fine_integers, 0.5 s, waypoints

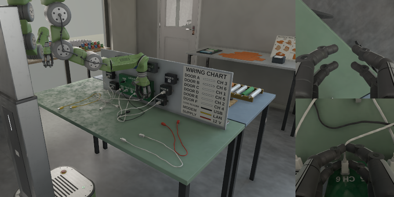R 519 -360 77, 6 0 -100, 0 100 0, 0, tips 17 -3 146, 18 7 147, -18 11 146, -18 -12 146. L 346 503 186, 1 0 -100, 72 69 0, 24, tips 19 20 147, 18 -20 147, -18 -20 147, -18 21 147. Base. Camera -580 -1344 665, 70 60 -37, 65 -76 0
51901,-36008,7704,19,30833,-13,0,1733,-296,14647,1842,739,14685,-1842,1141,14585,-1842,-1166,14557,34646,50284,18647,12254,28842,-31,2386,1862,1993,14673,1842,-1993,14652,-1842,-2014,14658,-1842,2056,14662,0,0,0

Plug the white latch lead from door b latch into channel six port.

52719,-36045,7870,30,30661,-37,0,1813,3114,12090,1842,-3953,10758,-1842,-3307,11182,-1842,3263,11225,34719,50303,18601,12259,28852,-58,2401,1862,2055,14698,1842,-2017,14622,-1842,-2063,14715,-1842,2103,14698,10,-9,1
